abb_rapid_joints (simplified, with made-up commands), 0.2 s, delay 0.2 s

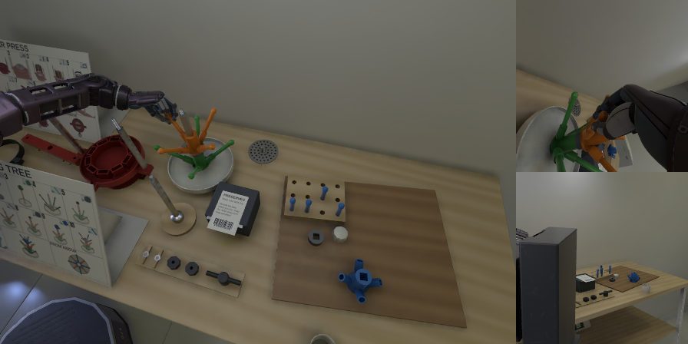R joints -66 109 0 33 81 -51 71, 213 -825 178, -47 -31 -83, -4 -93 37, 4, tips 13 30 104, 19 45 105, 5 48 104, -9 36 47, -18 35 43. Torso joints 650. Base. Camera -430 -780 747, 51 -24 -83, -49 -87 -5
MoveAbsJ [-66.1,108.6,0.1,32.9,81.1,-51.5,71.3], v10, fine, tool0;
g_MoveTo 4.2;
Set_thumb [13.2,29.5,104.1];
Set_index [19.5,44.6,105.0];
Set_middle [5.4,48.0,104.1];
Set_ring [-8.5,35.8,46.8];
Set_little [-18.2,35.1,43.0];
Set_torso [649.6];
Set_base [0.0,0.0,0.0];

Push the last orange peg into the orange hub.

MoveAbsJ [-66.2,108.7,0.5,32.5,81.4,-51.9,70.6], v10, fine, tool0;
g_MoveTo 0.0;
Set_thumb [11.8,38.1,101.6];
Set_index [19.1,43.5,104.6];
Set_middle [4.6,42.4,102.1];
Set_ring [-8.9,35.5,47.1];
Set_little [-17.7,34.3,43.7];
Set_base [0.1,0.1,0.0];
